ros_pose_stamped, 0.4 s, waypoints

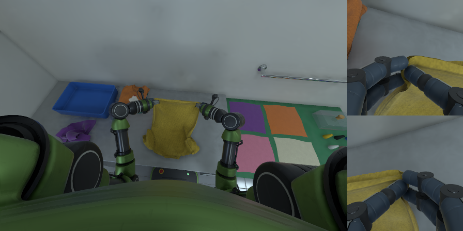R 489 -126 193, 70 12 -70, -5 -97 -22, 0, tips 0 -6 146, 12 5 148, -12 3 148. L 493 163 193, 70 -15 -70, 0 -98 22, 0, tips 0 7 143, 12 -5 145, -12 -6 145. Base. Head 5 62. Camera 96 6 784, 47 4 -88, 9 -100 0
right_pose: {position: {x: 0.4892, y: -0.1257, z: 0.1927}, orientation: {x: -0.920, y: 0.062, z: -0.375, w: 0.093}}
right_gripper: {position: 0.0000}
right_thumb: {thumb_x: 0.0000, thumb_y: -0.0060, thumb_z: 0.1458}
right_index: {index_x: 0.0115, index_y: 0.0055, index_z: 0.1480}
right_middle: {middle_x: -0.0115, middle_y: 0.0028, middle_z: 0.1477}
left_pose: {position: {x: 0.4926, y: 0.1633, z: 0.1934}, orientation: {x: 0.921, y: 0.043, z: 0.374, w: 0.101}}
left_gripper: {position: 0.0000}
left_thumb: {thumb_x: 0.0000, thumb_y: 0.0073, thumb_z: 0.1430}
left_index: {index_x: 0.0115, index_y: -0.0052, index_z: 0.1446}
left_middle: {middle_x: -0.0115, middle_y: -0.0064, middle_z: 0.1450}
base: {forward: 0.0000, left: 0.0000, turn_left: 0.000}
head: {pan: 0.089, tilt: 1.083}

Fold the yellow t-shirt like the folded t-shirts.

right_pose: {position: {x: 0.4892, y: -0.1258, z: 0.1927}, orientation: {x: -0.920, y: 0.063, z: -0.375, w: 0.093}}
right_thumb: {thumb_x: 0.0000, thumb_y: 0.0132, thumb_z: 0.1356}
right_index: {index_x: 0.0115, index_y: -0.0113, index_z: 0.1398}
right_middle: {middle_x: -0.0115, middle_y: -0.0136, middle_z: 0.1391}
left_pose: {position: {x: 0.4924, y: 0.1633, z: 0.1935}, orientation: {x: 0.921, y: 0.043, z: 0.374, w: 0.101}}
left_thumb: {thumb_x: 0.0000, thumb_y: -0.0038, thumb_z: 0.1377}
left_index: {index_x: 0.0115, index_y: 0.0023, index_z: 0.1416}
left_middle: {middle_x: -0.0115, middle_y: 0.0034, middle_z: 0.1409}
base: {forward: 0.0001, left: -0.0001, turn_left: 0.000}
